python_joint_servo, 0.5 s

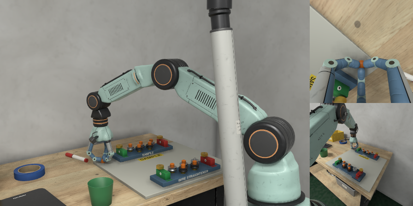R joints -20 49 59 -4 65 10, 594 224 22, 0 -1 -100, 98 21 -1, 10, tips 0 -13 132, 12 7 133, -11 7 132. Torso joints 271. Base. Camera -599 803 509, 80 -57 -19, -58 -81 -2
arm.servo_j([-0.355, 0.857, 1.030, -0.061, 1.129, 0.167])
arm.gripper.move(0.010)
arm.move_thumb(0.000, -0.013, 0.132)
arm.move_index(0.012, 0.007, 0.133)
arm.move_middle(-0.011, 0.007, 0.132)
torso.move(0.271)
base.move(0.000, 0.000, 0.000)

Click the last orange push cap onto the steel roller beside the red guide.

arm.servo_j([-0.316, 0.594, 1.371, -0.052, 1.051, 0.127])
arm.gripper.move(0.000)
arm.move_thumb(0.000, -0.009, 0.130)
arm.move_index(0.007, 0.004, 0.129)
arm.move_middle(-0.007, 0.004, 0.129)
